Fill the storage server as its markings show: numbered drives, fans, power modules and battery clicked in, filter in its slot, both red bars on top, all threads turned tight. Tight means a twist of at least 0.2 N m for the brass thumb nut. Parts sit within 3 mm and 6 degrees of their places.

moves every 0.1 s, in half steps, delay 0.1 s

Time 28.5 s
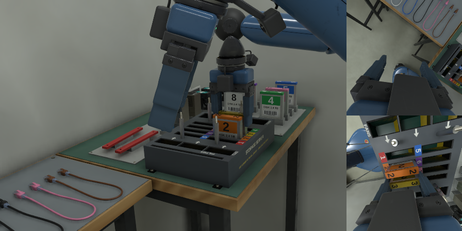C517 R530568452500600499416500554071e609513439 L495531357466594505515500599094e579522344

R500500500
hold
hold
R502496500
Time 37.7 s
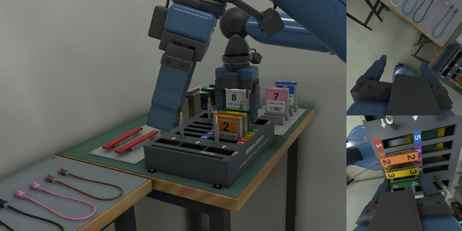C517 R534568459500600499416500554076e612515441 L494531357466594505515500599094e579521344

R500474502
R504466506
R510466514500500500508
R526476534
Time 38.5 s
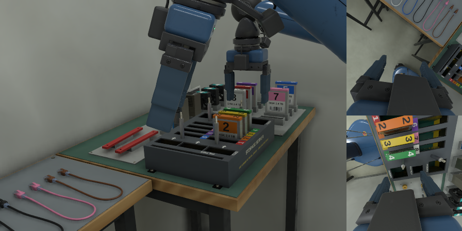C517 R546560476499600499416500554084e618516445 L494531357466594505515500599094e579521344

R564498586
R562498586
R562498586
R562500586
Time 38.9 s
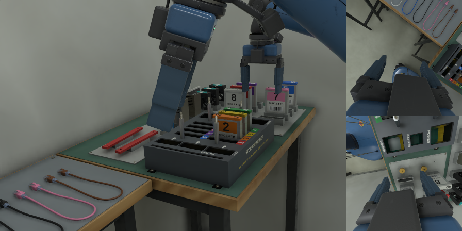C517 R560559495499600499416500554084e624517450 L494531357466594505515500599094e579521344

R562500586
R556500578
R548500564
R530504542
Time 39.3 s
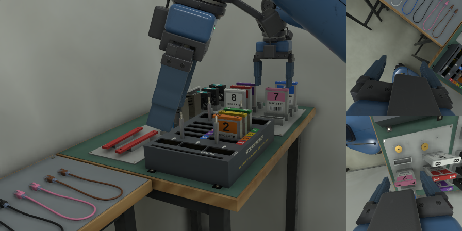C517 R572559512499600499416500554084e626517455 L495531357466594505515500599094e579521344

R514506520
R506504506
hold
R500500500
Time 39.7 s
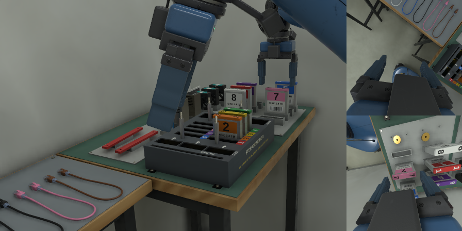C517 R574560514500600499416500554084e627517456 L494531357466594505515500599094e579521344

hold
R500502500
R500510500
R502520500
R502528500
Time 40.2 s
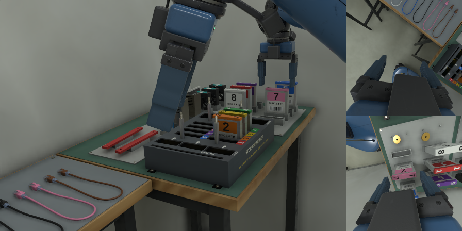C517 R574562515500600499416500554084e627517456 L494531357466594505515500599094e579521344

R500532500502500500500
R500528500
R500522500
R502512500
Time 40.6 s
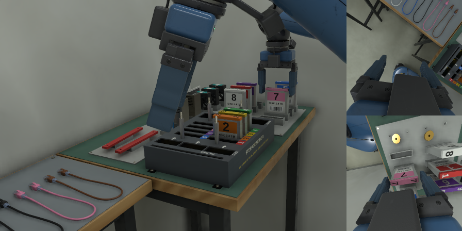C517 R575568515500600500416500554084e627517455 L494531357466594505515500599094e579521344

hold
hold
R500500500500500500460
R500500500500500500460
R500498500500500500460
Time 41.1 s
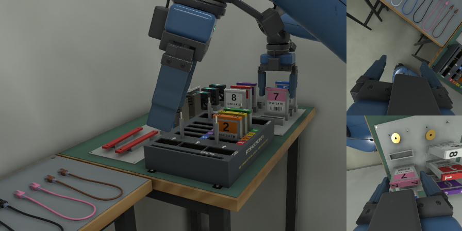C517 R575570515500600500416500554084e628517455 L494531357466594505515500599094e579521344

hold
hold
R500500500500500500460
R500498500500500500490
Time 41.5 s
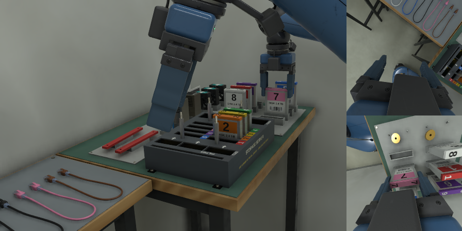C517 R575569515500600500416500554070e627517455 L494531357466594505515500599094e579521344

R500486500500500500490
R498468500500500500490
R496444498
R494426494
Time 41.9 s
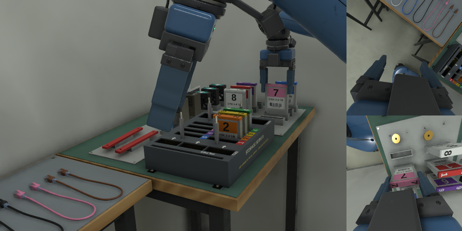C517 R574563515500600500416500554070e627517455 L494531357466594505515500599094e579521344

R490420486504500504500
R482424474510500508500
R472430458514500514500
R460434446516500520500
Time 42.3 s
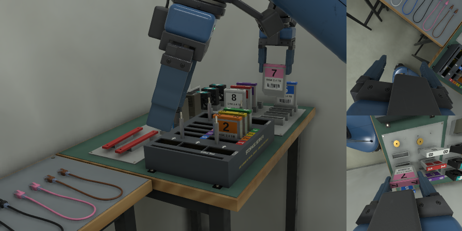C517 R570546509494600507416491554070e627517453 L494531357466594505515500599094e579521344

R444446438512500520500
R428458434506500516500
R420472434500500510500
R414482436496498506500
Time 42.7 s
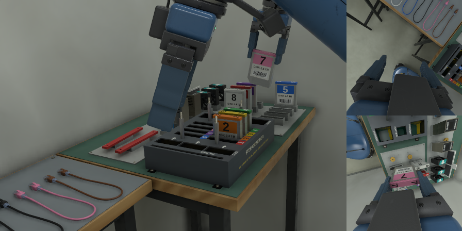C517 R556537495482597513418478553070e624518448 L495531357466594505515500599094e579521344

R412486436494498502500
R412488436494500500500
R412492438494500498500
R412496440492500494500
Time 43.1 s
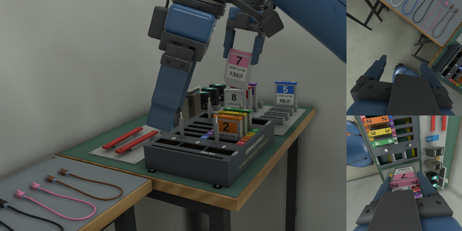C517 R536535481482598509418480553070e612514448 L494531357466594505515500599094e579521344

R414502446490500486500
R418510454490500480500
R428522462492500478500
R438536468494500482500
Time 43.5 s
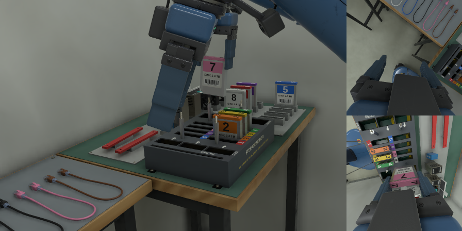C517 R518538470496600502416496554070e594503448 L494531357466594505515500599094e579521344

R454556474496500492500
R470570478
R486560488
R498540498
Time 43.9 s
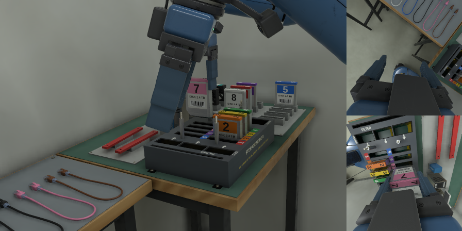C517 R510551465500600500416500554070e588499447 L494531357466594505515500599094e579521344

R502520502
hold
hold
hold
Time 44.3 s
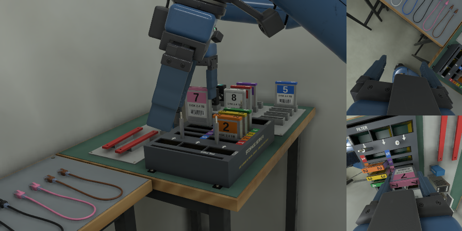C517 R510553465500600500416500554070e588499447 L494531357466594505515500599094e579521344

R502502500
R504508500500498498500
R504514500
R500514500
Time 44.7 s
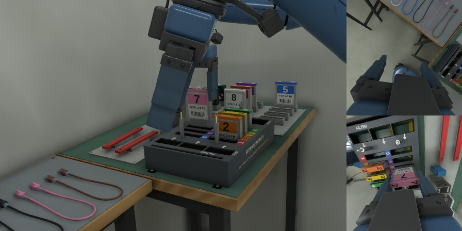C517 R511556465501600500416501554070e588499447 L494531357466594505515500599094e579521344

R500518500
R502524500
R502530500
R502536500
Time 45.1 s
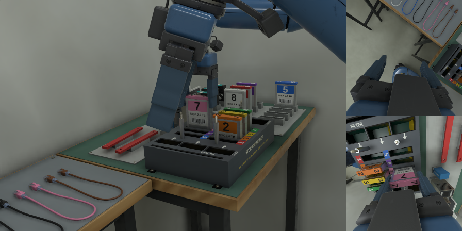C517 R511561465501600500416501554070e588499447 L494531357466594505515500599094e579521344

R502538500
R500536500
R500528498
R502520498
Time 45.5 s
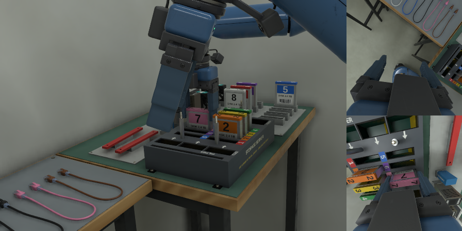C517 R511568465500600500416500554070e587498447 L495531357466594505515500599094e579521344

R502520500
hold
hold
R502516500
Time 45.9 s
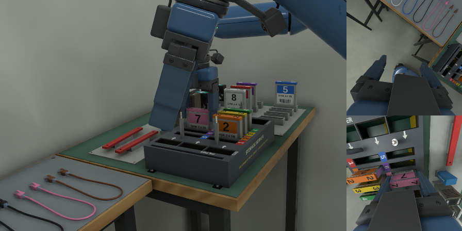C517 R511568465500600500416500554070e587498447 L495531356466594505515500599094e579521344

R502510500
R502506500
R502502500500500500510
R502500500500500500506
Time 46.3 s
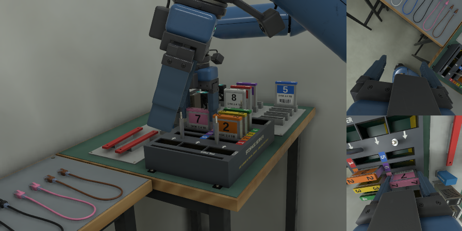C517 R511568465500600500416500554070e588499447 L494531357466594505515500599094e579522344

hold
hold
hold
R500500498
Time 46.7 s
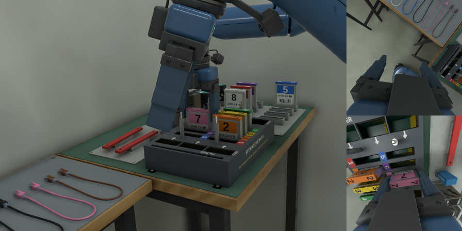C517 R511568465500600500416500554076e588499447 L494531357466594505515500599094e579521344

R500498498
R500486500
R500474502
R502466504
R508466510500500500508
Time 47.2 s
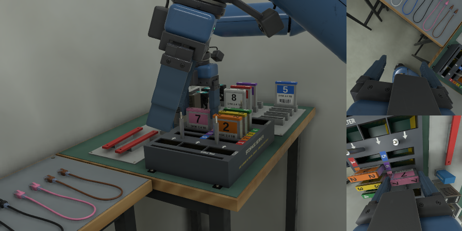C517 R511564465500600500416500554076e588499447 L494531357466594505515500599094e579521344

R520476532
R532486556
R542494574
R550498584
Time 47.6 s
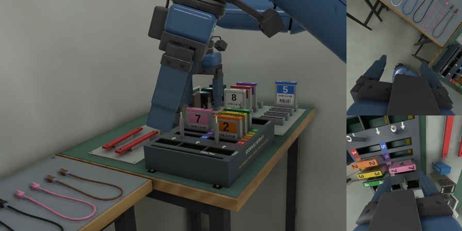C517 R516560474500600500416500554084e593502451 L494531357466594505515500599094e579521344

R552498588
R552498588
R550498588
R550500586
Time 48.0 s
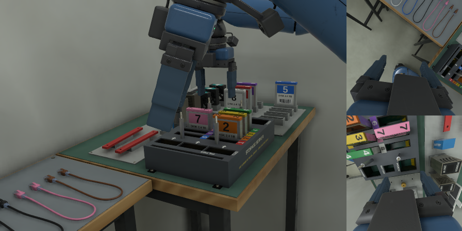C517 R527559494500600500416500554084e599504459 L494531357466594505515500599094e579521344

R552500588
R550500586
R544498576
R538500564
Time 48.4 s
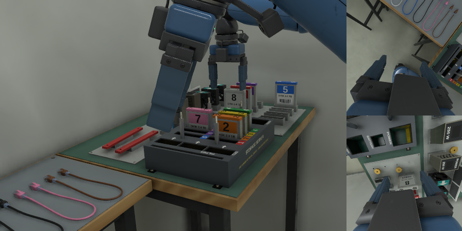C517 R538559513500600500416500554084e603503466 L494531357466594505515500599094e579521344

R524504540500500500500
R510506518
R504504506
hold
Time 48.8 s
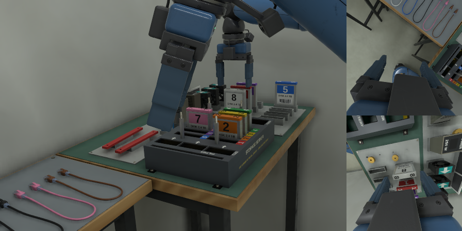C517 R543560521500600500416500554084e604502469 L495531357466594505515500599094e579521344

hold
hold
R500510498
R498520498500502500500
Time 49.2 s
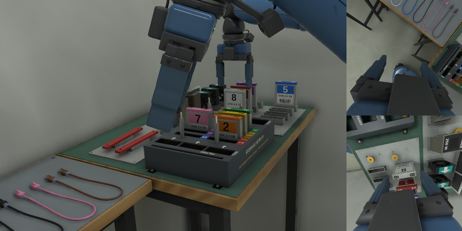C517 R543560521500600500416500554084e604502469 L494531357466594505515500599094e579521344

R500530498
R500532500
R500530500
R500522500
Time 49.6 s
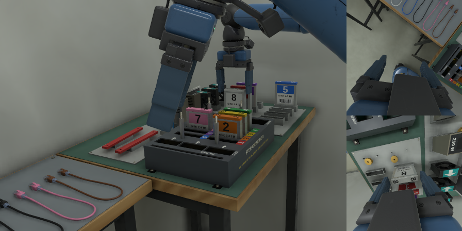C517 R543567520500600500416500555084e603502469 L494531357466594505515500599094e579521344

R500512500
hold
R500498500
R500498500500500500460
R500498500500500500460
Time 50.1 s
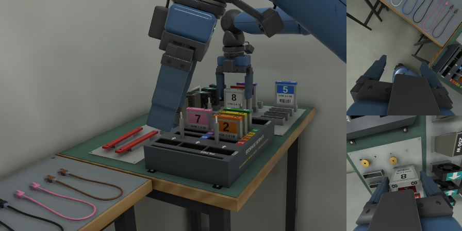C517 R542569520500600500416500554084e603502469 L494531357466594505515500599094e579521344

R500498500500500500460
hold
hold
R500500500500500500460
R500500500500500500490
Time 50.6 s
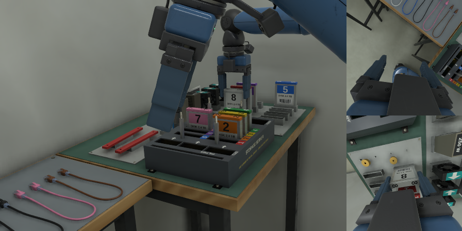C517 R542569520500600500416500554070e603502469 L494531357466594505515500599094e579521344

R500500500500500500490
R500498500500500500490
R500486500
R500468498
R498444494
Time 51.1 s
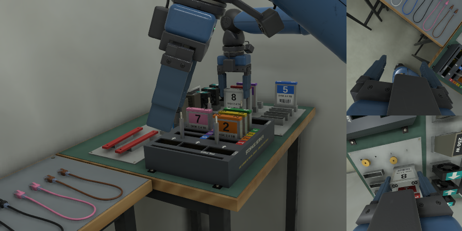C517 R542567520500600500416500555070e604502469 L494531357466594505515500599094e579521344

R494424486
R482414466
R470414448
R460424432
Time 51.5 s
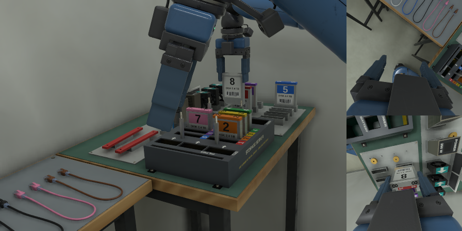C517 R540551515500600500416500554070e602503466 L495531357466594505515500599094e579521344

R454436422
R456452422500500500500
R458462424500500502500
R466466426504500512500
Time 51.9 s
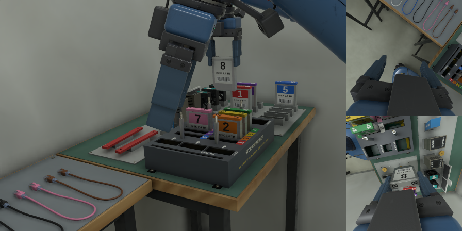C517 R530539499500600500416500554070e597502460 L494531357466594505515500599094e579521344

R472468424508500520500
R470474416506500518500
R460476412502500510500
R458494432496500496500
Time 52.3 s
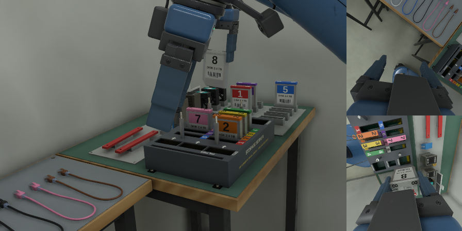C517 R523532481488599505417488554070e597505451 L495531357466594505515500599094e579521344

R460514458492500482500
R468532476492500482500
R480546486496500488500
R494568494
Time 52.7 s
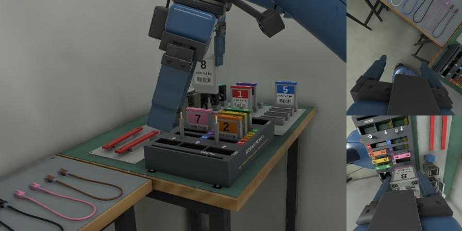C517 R515537472499600500416499555070e589499450 L494532357466594505515500599094e579521344

R500578498
R504564498
R502538498
R500518500
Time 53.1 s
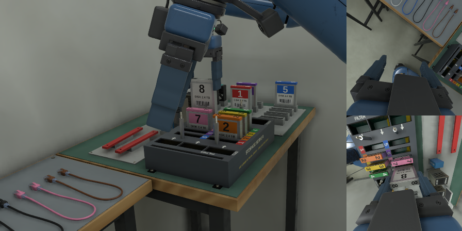C517 R515552471500600500416500555070e591501449 L495531357466594505515500599094e579521344

hold
hold
hold
hold
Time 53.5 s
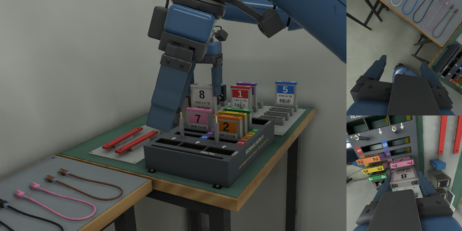C517 R514553471500600500416500555070e591501449 L494531357466594505515500599094e579521344

hold
R502496500
hold
hold
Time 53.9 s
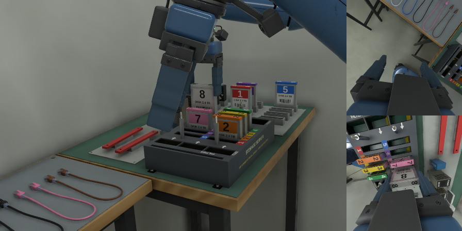C517 R514553471500600500416500555070e591501449 L494531357466594505515500599094e579521344

hold
R502504498
R504512498498498500500
R502516500
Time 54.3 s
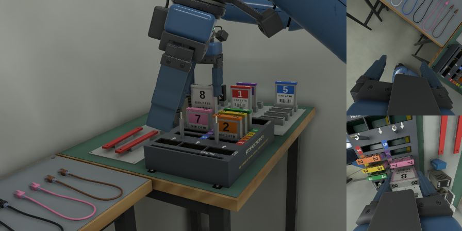C517 R515555471500600500416500554070e591501449 L494531357466594505515500599094e579521344

R500514500
R500518500
R502524498
R502530498
